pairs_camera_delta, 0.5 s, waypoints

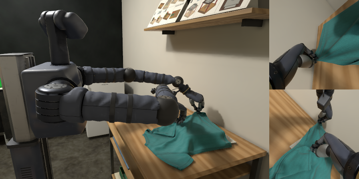R 230 173 961, 5 96 29, 87 -19 46, 0, tips 14 47 123, 22 51 126, 5 47 125, -13 47 122, -28 49 109. L 396 134 1080, 29 88 38, -75 -4 66, 0, tips 14 -44 124, 22 -53 127, 3 -44 123, -13 -47 122, -28 -49 109. Base. Camera 1300, -1 -97 -26

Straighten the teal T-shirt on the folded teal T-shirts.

R: position x=-1 y=-12 z=-4 rotation rx=+0.9 ry=-1.0 rz=+0.1 thumb thumb_x=+6 thumb_y=+34 thumb_z=-22 index index_x=-4 index_y=-24 index_z=-12 middle middle_x=+0 middle_y=-10 middle_z=-6 ring ring_x=+0 ring_y=+0 ring_z=+0 little little_x=+0 little_y=+0 little_z=+0 | L: position x=+0 y=+0 z=+0 thumb thumb_x=+7 thumb_y=-38 thumb_z=-23 index index_x=-4 index_y=+27 index_z=-13 middle middle_x=+2 middle_y=+5 middle_z=-3 ring ring_x=+0 ring_y=+0 ring_z=+0 little little_x=+0 little_y=+0 little_z=+0 | base forward=+0 left=+0 turn_left=+0.0
